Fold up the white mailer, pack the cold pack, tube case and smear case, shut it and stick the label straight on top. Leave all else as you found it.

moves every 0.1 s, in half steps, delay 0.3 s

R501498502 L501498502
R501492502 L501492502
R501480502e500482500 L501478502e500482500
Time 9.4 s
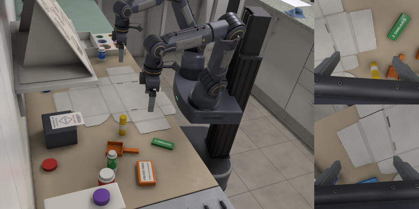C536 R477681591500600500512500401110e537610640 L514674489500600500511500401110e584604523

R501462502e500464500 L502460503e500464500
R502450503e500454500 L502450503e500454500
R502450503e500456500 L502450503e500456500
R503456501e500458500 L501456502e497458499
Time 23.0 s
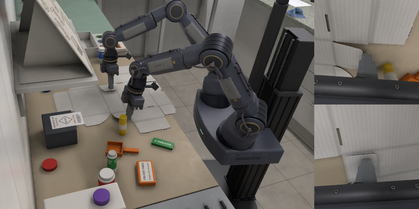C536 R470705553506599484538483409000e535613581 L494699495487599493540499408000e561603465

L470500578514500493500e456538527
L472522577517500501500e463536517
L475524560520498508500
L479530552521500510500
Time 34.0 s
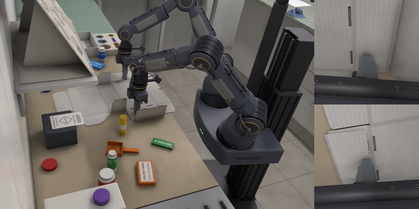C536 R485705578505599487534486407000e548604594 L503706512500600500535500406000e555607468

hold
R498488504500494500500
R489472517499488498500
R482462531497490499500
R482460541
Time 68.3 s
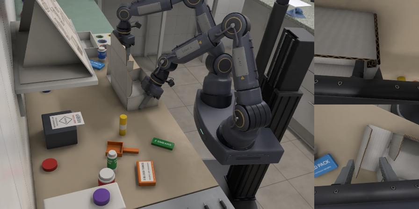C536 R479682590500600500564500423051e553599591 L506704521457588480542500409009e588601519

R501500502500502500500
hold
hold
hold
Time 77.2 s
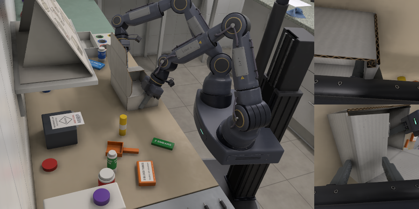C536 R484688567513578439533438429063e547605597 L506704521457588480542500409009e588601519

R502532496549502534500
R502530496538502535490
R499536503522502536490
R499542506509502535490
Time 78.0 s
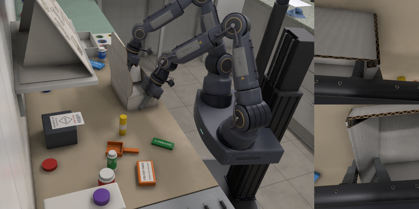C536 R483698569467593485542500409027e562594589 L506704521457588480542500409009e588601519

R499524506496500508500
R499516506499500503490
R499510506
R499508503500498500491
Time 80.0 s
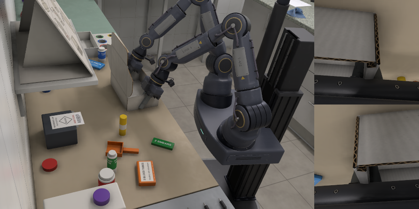C536 R482704571456587480541501409009e560596594 L506704521457588480542500409009e588601519

R502492496499500503500 L505460497503500493500
R509462499503500493500 L513434501508500483500
R515430504509500482500 L522416504513500472503
R523406509514500471500 L538404506517498464500
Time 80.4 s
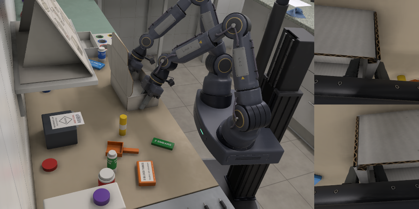C536 R482704571456588480542500409025e561596594 L506702520458588480542499409026e589599516

R524406518517504467513 L549406498519494461508
R508426540513516469500 L540440456517478472500
R483456562512532475525 L524478407513462484508
R446498570508548490500 L511504375509452492500
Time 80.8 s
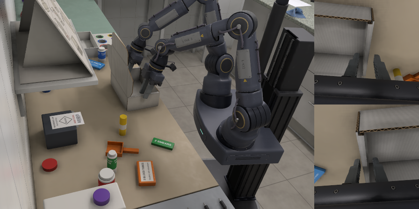C536 R485690572470594486542500409025e569592590 L511684522477597489543500410036e589591498

R415532567503556505513 L504512372506450494507
R398550570501562512500 L501516372505448497500
R395552570500562514512 L502516374505448497507
R397550569501562516500 L503514375505450497500
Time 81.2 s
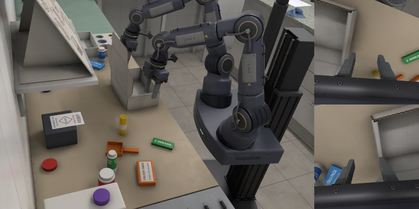C536 R479684584481598498517502402057e559595586 L515679503490599494565502424051e590589486

R404546564501558516500 L501514375503450498508e482504476
R438530541501538512500 L499516373503450498500e474506479
R478510514 L502514376503450498507e470508477
R498496501499502503500 L503512375503450498500e465512473
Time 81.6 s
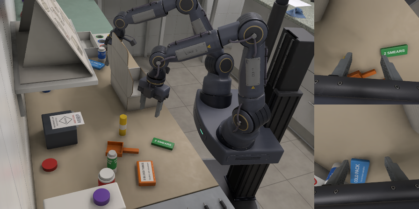C536 R457694599474596509473501404074e541607581 L515683477495600495588502453066e588589479

R502498499 L502514376504452499508e458516473
L499516373505450497500
L500514385505454497500
L502508427502470499500
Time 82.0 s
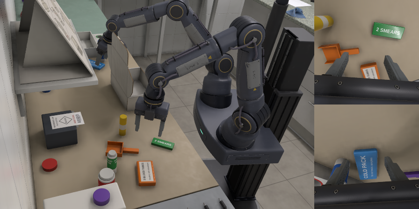C536 R452697602472595511462500407074e539609580 L515686451498600497599501488081e581591473

L503502472
hold
hold
hold
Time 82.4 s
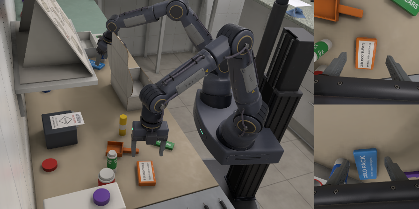C536 R451697602472595511463500407074e539609580 L515688431500600500599500515082e574594469

hold
R482514509500502500493
R467530519
R474542515
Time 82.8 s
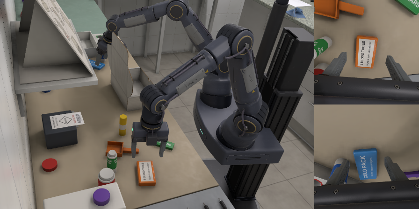C536 R451697602471595511463500407074e539609580 L515688431500600499599500514082e574594469

R492540506
R500524500
R503508501
hold
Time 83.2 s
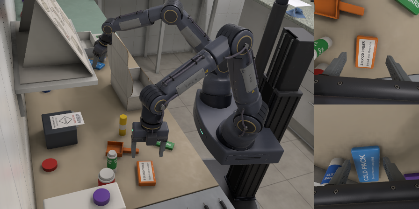C536 R446704604472595512462500408067e533616581 L515688431500600499599500514082e574594469

R502498499501500502493
hold
R503498501500500500500
hold
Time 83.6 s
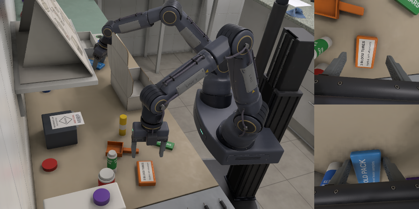C536 R446706605471595512462500408067e532616581 L515688431500600499599500514082e574594469

hold
R502498499500500500493
hold
R502498499500500500493
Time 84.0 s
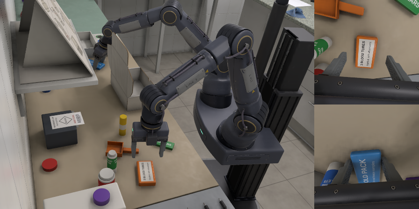C536 R446706605471595512462500408060e532616581 L515688431500600499599500514082e574594469

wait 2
R503474501
R504450499500498500500
R517444493500494500500
R534454489499490498500e532466498
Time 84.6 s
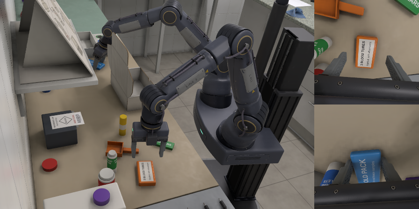C536 R447705604472595512462500408058e533615581 L515688431500600499599500514082e574594469

R548470485499486498500
R558480483499482498500
R569482481499480498500
R573476480499478498500
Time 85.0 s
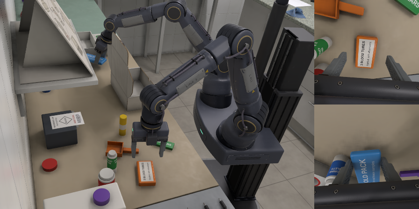C536 R451696603472595510466500406058e540608582 L515688431500600499599500514082e574594469

R582468474502476499500
R592464465502474496500
R597462457504472495500
R593462452503470493500
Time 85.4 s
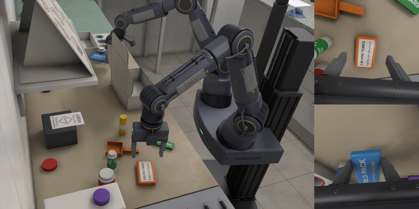C536 R465692599471596505481500402058e553598585 L515688431500600499599500514082e574594469

R588462448501468494500
R581466441500468493500
R572472428498464497500
R563484415497462502500
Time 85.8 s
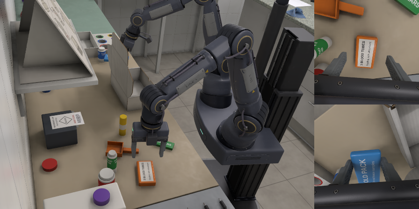C536 R484684590474596501502502400058e571590590 L515688431500600499599500514082e574594469

R557500405496458508500
R545512410495462511500
R529510440496476508500
R513502477
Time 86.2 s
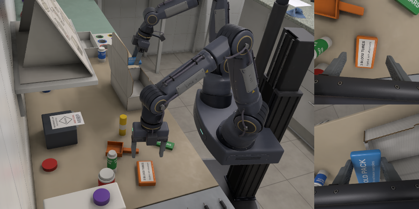C536 R498680575474596494528501404058e583589595 L515688431500600499599500514082e574594469

R502498499498498501500
hold
R501498502
hold
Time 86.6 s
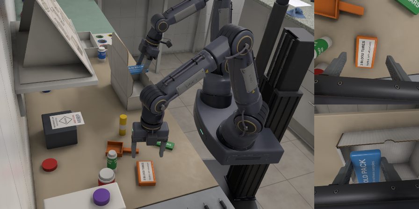C536 R503682564472595487542500409058e584589596 L515688431500600499599500514082e574594469

hold
hold
R501498502
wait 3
R487506494
R473516489
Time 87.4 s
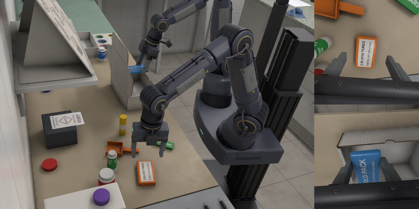C536 R503682565472595487542500409058e584589597 L515688431500600499599500514082e574594469

R472540487
R483562492
R493580497
R499580498
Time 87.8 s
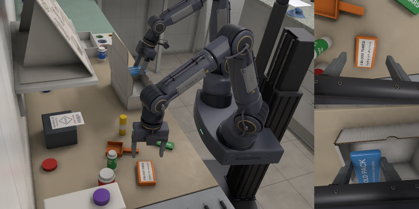C536 R499686563472595487542500409058e579589592 L515688431500600499599500514082e574594469

R502564499
R503544501500502500510
R503522501500502500508
hold
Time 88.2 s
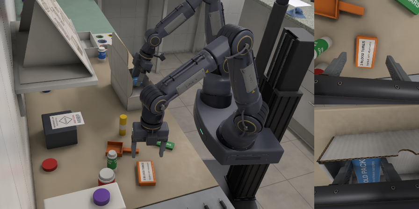C536 R497702562472595487542500409058e568591586 L515688431500600499599500514082e574594469

hold
hold
hold
hold
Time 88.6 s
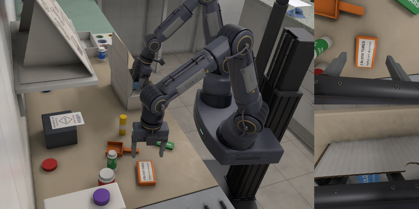C536 R498705562472595487541500409066e566592585 L515688431500600499599500514082e574594469

R501500502
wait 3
R502474499 L503520491501500502493
R502446499 L502544482503502501500
R503426501 L504560478
R503420501 L503564479500502500500
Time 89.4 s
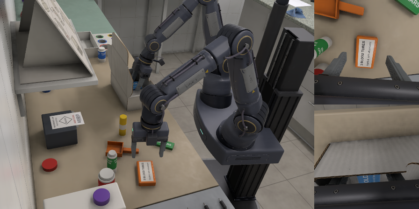C536 R498705562472595488541500409066e567591586 L515689431500600499599500514082e574594468

R501416502 L502558489498502501495
R501418502 L502548496
R503446501 L501526502
R502480499 L502508499
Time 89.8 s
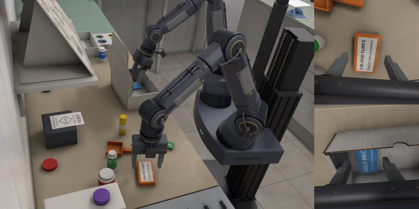C536 R498689562472595487541500409066e577589591 L515701427500600500599500513070e566599465

hold
L500498500500500500493
L501498502
L503498501500500500493
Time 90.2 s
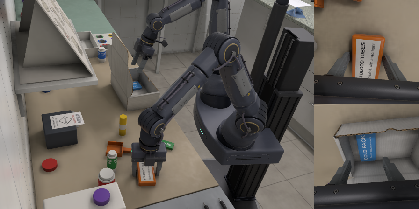C536 R498680562472595488541500409066e580589593 L515706426500600500599500513070e565600465

L503498501
L503498501500500500493
hold
hold
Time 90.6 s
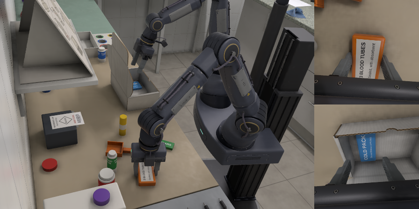C536 R498681562472595488541500409066e580589593 L515706427500600500599500513058e565600465

L500498500
hold
hold
hold
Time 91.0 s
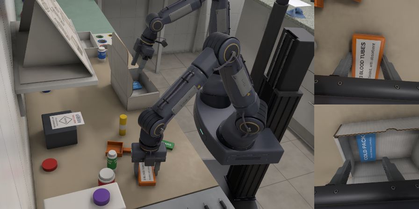C536 R498681562472595488541500409066e580589593 L515706427500600500599500513057e565600465

R491490518501498497500 L503472501
R475480538 L502444503
R465472555501500494500 L502426518500506500500
R461468560503500493500 L505430540500512500500
R457466562504500492500e468506485 L508448569500522500500
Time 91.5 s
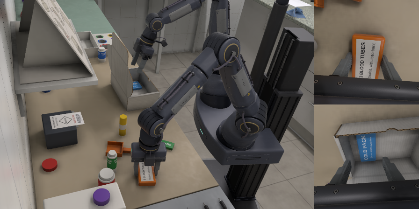C536 R496679565473595488542500409066e579589593 L515703426500600500599500513057e568598465

R457466565504500492500e463508484 L511468599500532500500
R457466565504500492500e460510486 L512480615500538500500
R456466568503500493500 L511482618500538500500
R457466565503500493500 L509482619502538499500
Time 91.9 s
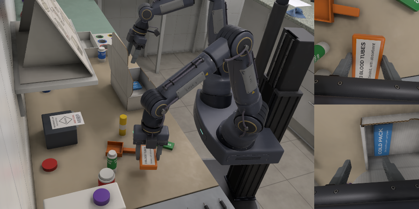C536 R487673577478597489542500409066e573590591 L516691437500600500600500501057e578592470

R461470560504500495500 L509482614502536499500
R475480538 L507482615501538502500
R493492512502502499500 L508484613501536502500
L509484614501536502500e512498535
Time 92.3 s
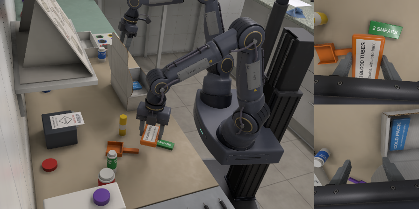C536 R478666591483598491542499409066e563594590 L518687461500600500596500474057e586589475

R502498499 L506484616500538500500
L501482617500538500500
L496484613502536499500
L490484615502538499500
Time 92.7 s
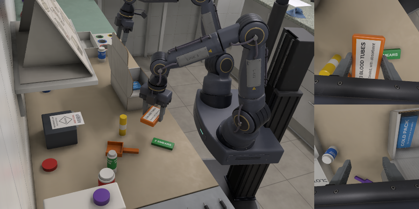C536 R476665594484598493541500409066e562594590 L519684485499600500586501449057e589588482

L482488610500538500500
L473492612500538500500
L468498610500536500500
L465506605503536501500
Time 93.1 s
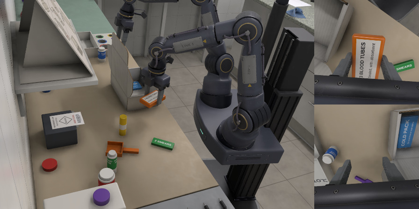C536 R476665594484598493541500409066e562594590 L517681509500600500569500428057e586590491

L466510600503534501500
L479508562500522500500
L493502522
hold
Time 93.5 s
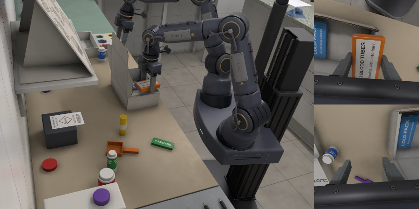C536 R476665594484598493541500409066e562594590 L510681532500600500548500412057e576597502

L502498496503500501500
hold
hold
hold
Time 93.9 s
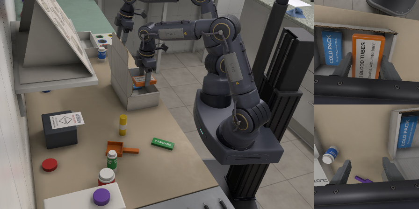C536 R476665594484598493541500409066e562594590 L508682538500600500542500409057e575599504

hold
L502498496
R502498496 L501496494
hold
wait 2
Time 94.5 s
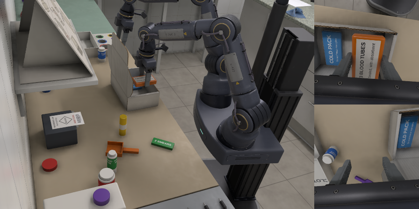C536 R476665594484598493541500409066e562594590 L508682538500600501542500409057e575599504

L490508492498500501500
L478522488
L475546488
L486566493e474524519
